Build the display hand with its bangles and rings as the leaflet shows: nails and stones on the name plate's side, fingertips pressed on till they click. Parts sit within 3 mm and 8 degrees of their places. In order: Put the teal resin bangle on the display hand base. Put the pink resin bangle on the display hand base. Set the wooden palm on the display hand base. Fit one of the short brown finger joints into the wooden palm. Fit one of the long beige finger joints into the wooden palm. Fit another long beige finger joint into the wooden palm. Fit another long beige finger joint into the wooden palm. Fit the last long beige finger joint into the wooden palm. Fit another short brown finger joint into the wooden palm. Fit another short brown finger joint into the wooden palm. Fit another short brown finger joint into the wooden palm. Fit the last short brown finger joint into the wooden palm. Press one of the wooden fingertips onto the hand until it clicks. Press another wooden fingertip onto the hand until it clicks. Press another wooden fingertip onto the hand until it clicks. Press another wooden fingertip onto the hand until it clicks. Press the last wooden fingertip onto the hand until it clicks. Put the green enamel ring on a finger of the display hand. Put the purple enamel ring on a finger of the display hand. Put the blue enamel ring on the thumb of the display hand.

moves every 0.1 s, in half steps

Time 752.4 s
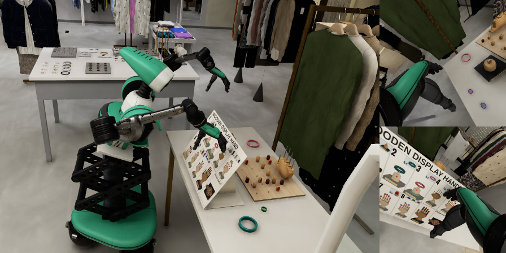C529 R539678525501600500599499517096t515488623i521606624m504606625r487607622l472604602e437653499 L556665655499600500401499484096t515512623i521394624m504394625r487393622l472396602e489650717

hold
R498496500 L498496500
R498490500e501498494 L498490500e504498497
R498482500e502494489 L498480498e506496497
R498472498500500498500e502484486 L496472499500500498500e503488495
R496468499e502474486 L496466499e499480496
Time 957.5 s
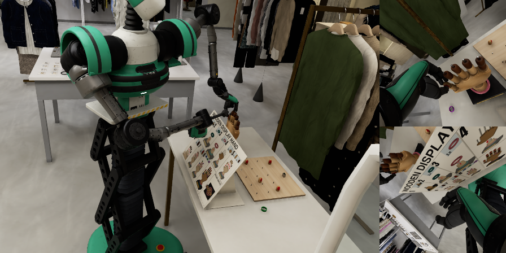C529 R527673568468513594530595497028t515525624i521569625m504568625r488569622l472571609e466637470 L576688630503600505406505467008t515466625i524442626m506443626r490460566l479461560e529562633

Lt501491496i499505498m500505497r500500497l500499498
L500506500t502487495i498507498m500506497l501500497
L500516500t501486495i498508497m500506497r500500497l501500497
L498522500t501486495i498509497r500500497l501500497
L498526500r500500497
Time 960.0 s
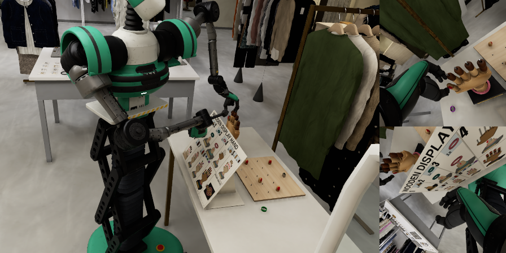C529 R527673568468513594530595497028t515525624i521569625m504568625r488569622l472571609e466637470 L576685630503600504406505466022t515472625i524435626m506435625r490460565l478461558e528559633

L500512498
L498522500l501500501
L500526500
L500524502
hold
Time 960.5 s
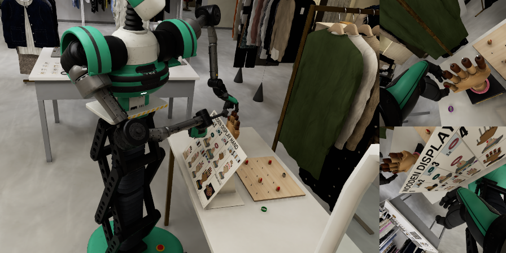C529 R527673568468513594530595497028t515525624i521569625m504568625r488569622l472571609e466637470 L576690630503600504406504466022t515472625i524435626m506435625r490460566l479461559e531563633

L500504500
hold
Lt500494500i500506500m500505500
hold
Lt500494500i500506500m500505500
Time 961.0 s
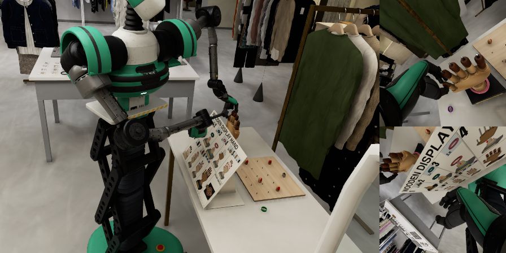C529 R527673568468513594530595497028t515525624i521569625m504568625r488569622l472571609e466637470 L576691630503600504406505466013t515467625i524440626m506439625r490460566l479461559e531564633

Lt500495500i500505500m500505500
Lt500497499i499502499m500501499
Lt501492497i499504498m500502498r500500498l500500499
Lt501488496i499505498m500504498r500500497l500500497
Lt501491497m500503499
Lt501491497m500504499r500500497l501500497
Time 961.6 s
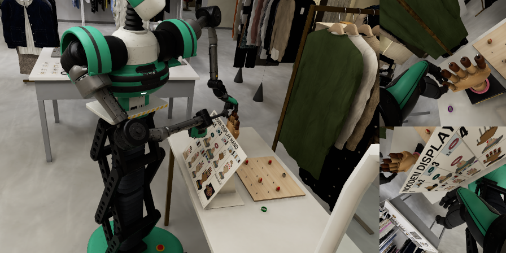C529 R527673568468513594530595497028t515525624i521569625m504568625r488569622l472571609e466637470 L576691630503600504406505466008t515464624i524442625m506442625r490460563l479461557e531564633

Lr500500497
L500500500500492500500i498506498l501499498
L500500500500478500500t501490497r500500497l500500498
L500500498500474500500l500500498
L500498498500484500500r500499497l500500498
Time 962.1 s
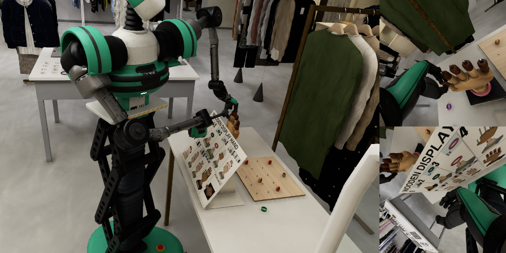C529 R527673568468513594530595497028t515525624i521569625m504568625r488569622l472571609e466637470 L576691630503600505411505455007t514464624i523442625m506442625r490460559l479460553e532564632

Lt502489497m500504498l500499498
Lr500499498
Lt501494498i500503499m500502499r500500499
L500500500t500501500i500501500m500501500r500501501l500501501
Li500499500m500499500
Lt500501500i499498500m500498500
Lt500502500i500497500m500497500
Lt500502500i500497500m500497500
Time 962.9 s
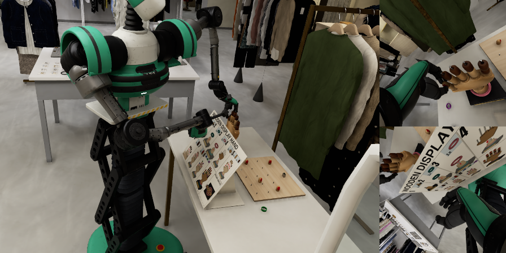C529 R527673568468513594530595497028t515525624i521569625m504568625r488569622l472571609e466637470 L576691630503600505411504454012t514466624i523440625m507439625r490460559l478460553e532564632

Lt500502500
Lt501502500r500500502l500500502
L500494500t501504500i500497500m500497500l500500503
L500484500r500499504
L500476500r500500504
